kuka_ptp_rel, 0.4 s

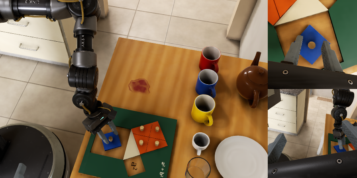R joints 44 66 -26 123 -47 48 -129, 392 -216 326, -14 97 -18, 91 20 36, 110. L joints 93 16 -113 100 -50 -24 -39, 585 54 55, 42 -24 -88, -49 -87 0, 38. Torso joints 656. Camera 788 -378 1117, -13 52 -84, 97 24 -1

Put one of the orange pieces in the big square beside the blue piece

R: PTP_REL {A1 0.06, A2 -0.05, A3 -0.05, A4 -0.09, A5 -0.07, A6 0.02, A7 -0.05}
L: PTP_REL {A1 0.54, A2 3.79, A3 0.32, A4 -8.36, A5 3.56, A6 6.29, A7 -9.73}
